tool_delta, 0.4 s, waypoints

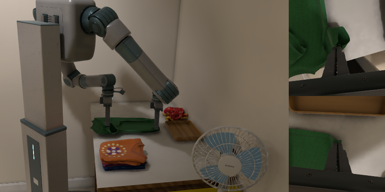R 113 720 1568, 1 99 -11, 10 -11 -99, 3. L -180 679 1495, 1 99 -11, 10 -11 -99, 3. Base. Camera 1539, 2 32 95, 100 -5 0

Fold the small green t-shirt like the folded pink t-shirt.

R500486488490500500499 L500446468498499500499 B500500500
